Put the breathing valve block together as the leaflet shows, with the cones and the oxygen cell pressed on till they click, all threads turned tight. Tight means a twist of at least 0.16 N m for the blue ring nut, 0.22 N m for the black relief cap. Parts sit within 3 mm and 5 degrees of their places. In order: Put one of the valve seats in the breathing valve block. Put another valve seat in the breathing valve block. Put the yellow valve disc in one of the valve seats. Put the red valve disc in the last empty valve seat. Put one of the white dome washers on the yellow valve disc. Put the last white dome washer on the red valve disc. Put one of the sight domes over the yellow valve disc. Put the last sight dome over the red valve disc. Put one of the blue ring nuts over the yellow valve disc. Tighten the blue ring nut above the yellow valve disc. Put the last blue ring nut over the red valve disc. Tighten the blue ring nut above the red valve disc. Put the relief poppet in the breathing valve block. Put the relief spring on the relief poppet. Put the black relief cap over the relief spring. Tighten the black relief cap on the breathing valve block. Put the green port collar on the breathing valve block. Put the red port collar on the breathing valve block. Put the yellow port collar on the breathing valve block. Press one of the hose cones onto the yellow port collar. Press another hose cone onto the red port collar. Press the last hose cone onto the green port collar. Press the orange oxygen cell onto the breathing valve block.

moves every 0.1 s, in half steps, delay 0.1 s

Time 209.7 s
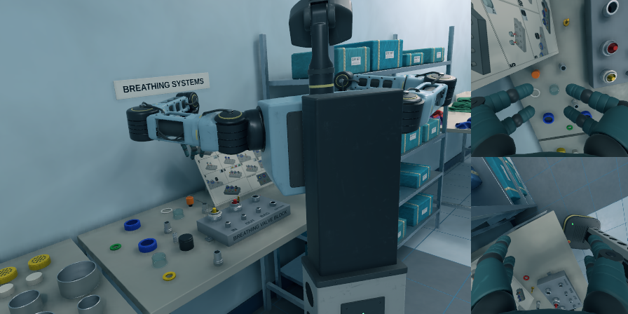C515 R604575567500600500527500404112t519434631i519566631m481566631r481434631e665532523 L451583560501600500557499418040t519528612i519472612m481471613r481528613e435534485

L381570496500416503500
L388582498500416503500
L400594497500420503500
L411606497500426503500
L431618497500434503500
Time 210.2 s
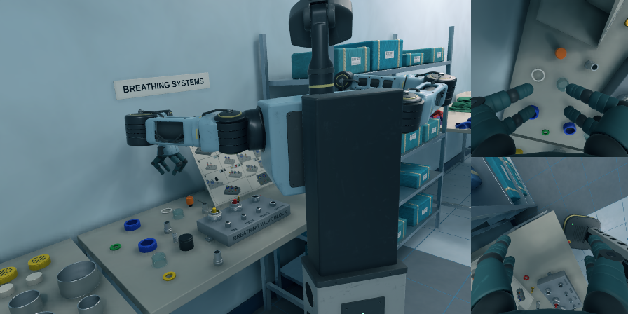C515 R604575567500600500527500404112t519434631i519566631m481566631r481434631e665532523 L428600560501600499593498464040t519528612i519472612m481471613r481528613e434538484

L449622498501442504500
L472606498503456503500
L486578497503472503500
L497544497501486501500
hold
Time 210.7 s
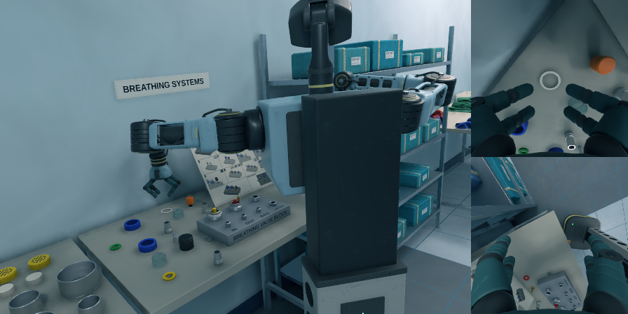C515 R604575567500600500527500404112t519434631i519566631m481566631r481434631e665532523 L421619560501600500600499493040t519528612i519472612m481471613r481528613e435544487

hold
L501500499
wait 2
L504508499
L506518497
L506534497
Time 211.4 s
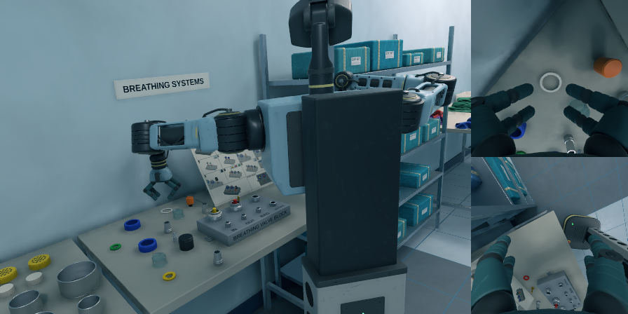C515 R604575567500600500527500404112t519434631i519566631m481566631r481434631e665532523 L421621560500600500600500494040t519528612i519472612m481471613r481528613e436545488

L503546497
L501554499
L501556499
L501548499
L503538497t500497497i500503497m500503497r500497497
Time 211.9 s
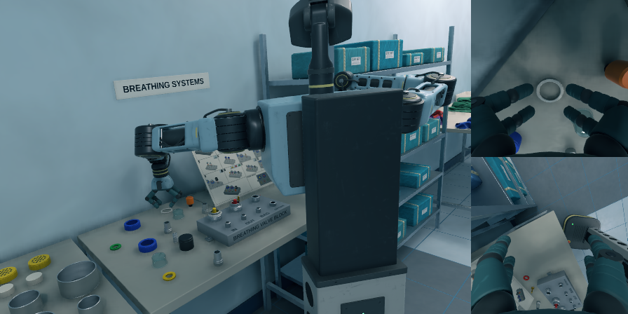C515 R604575567500600500527500404112t519434631i519566631m481566631r481434631e665532523 L422631560500600499600500494040t519528612i519472612m481471613r481528613e438549491

L501524496t500491496i500509496m500509496r500492496
L501514499t500491497i500509497r500491497
L501506499t500498499i500504498m500504498r500496498
Lt500490494i500515491m500515491r500485491
Lt500492495i500512493m500512493r500488493
